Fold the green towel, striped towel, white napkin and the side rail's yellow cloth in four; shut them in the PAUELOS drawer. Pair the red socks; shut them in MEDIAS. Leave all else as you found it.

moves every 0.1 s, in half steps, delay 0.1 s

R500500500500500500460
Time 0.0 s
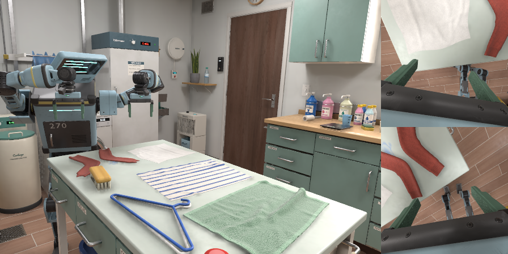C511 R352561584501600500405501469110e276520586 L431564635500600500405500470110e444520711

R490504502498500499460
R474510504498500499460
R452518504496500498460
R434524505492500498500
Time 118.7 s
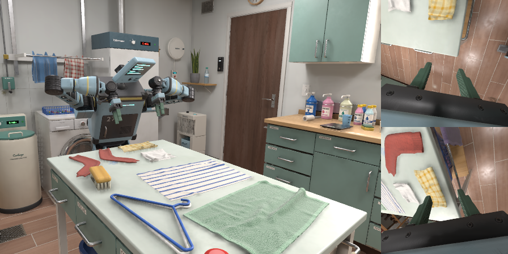C511 R396577655529590469453542577056e309523645 L456569686518594471452534580055e501540751

B499539476
B499539476
B499539476
B499540475
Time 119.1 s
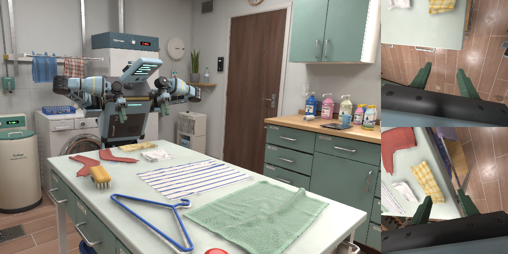C511 R403576663527590466459542581056e316523661 L465569688515594469458534584055e516540750

B499540475
B499540476
B499540476
B499539476
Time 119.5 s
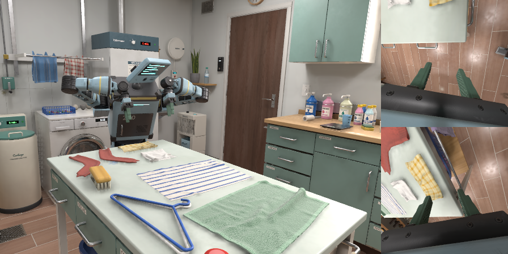C511 R408577668524590465465542583056e321523671 L473569690513594468464534587055e526540748

B499538476
B499538476
B499537477
B499535479
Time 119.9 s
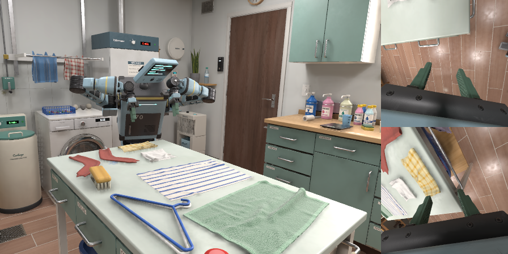C511 R416577675521590463471542586056e330523686 L482569691511594467471534589055e541540745

B499533480
B499531480
B499530481
B499528483
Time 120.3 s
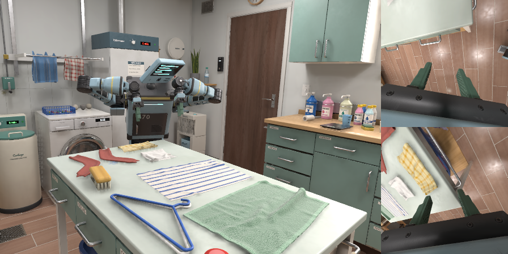C511 R422577679519590462477542588056e336523696 L489569692509594467476534591055e551540741

B499526484
B499524485
B499521487
B499519489
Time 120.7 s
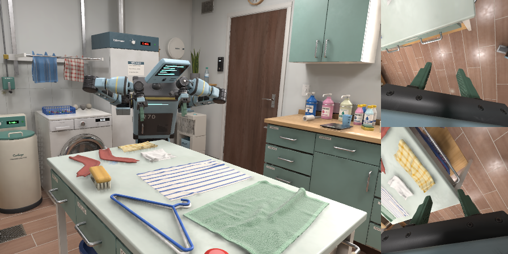C511 R427577683517590461481542589056e342523703 L494569692507594466481534592055e558540739

B499516490
B500513491
B500510493
B500508495
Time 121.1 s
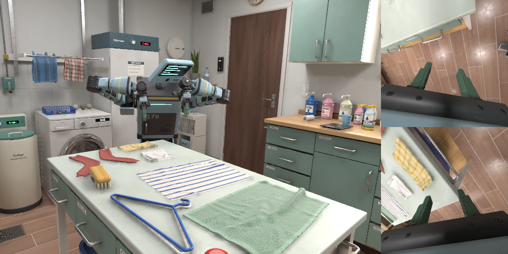C511 R430576685516590460484542589056e345523707 L498569692506594466483535592055e562540737

B499506497
hold
B500501499
B501502497
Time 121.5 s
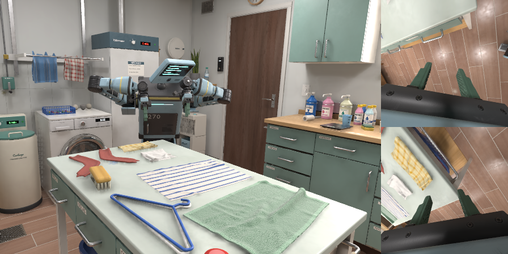C511 R431576685516590460484542589056e346523708 L499569692506594466484535593055e564540736

B501505494
B501509491
B502511489
B503513486
